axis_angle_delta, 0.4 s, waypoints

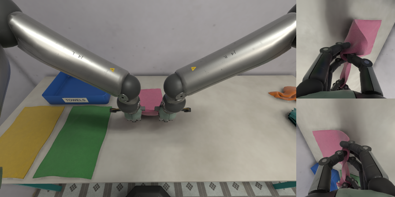R 496 -85 145, 42 1 -91, -91 -1 -42, 0, tips 0 -2 142, 23 -5 141, 0 13 148, -23 -1 142. L 496 67 145, 43 1 -90, 90 1 43, 0, tips 0 1 142, 23 3 142, 0 -15 149, -23 0 143. Base. Head 0 48. Camera 134 0 664, 67 0 -75, 0 -100 0

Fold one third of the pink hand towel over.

right position: -3.7 -0.1 -3.7; rotation: 0.01 1.00 0.00 3.3; thumb: 0.0 1.7 -1.0; index: 0.0 0.0 0.0; middle: 0.0 -1.9 -0.8; ring: 0.0 -0.3 -0.1
left position: -3.7 0.0 -3.6; rotation: 0.01 1.00 -0.03 3.7; thumb: 0.0 -1.6 -1.0; index: 0.0 0.3 -0.2; middle: 0.0 2.2 -0.8; ring: 0.0 0.5 -0.2
base: 0.0 0.0 0.0
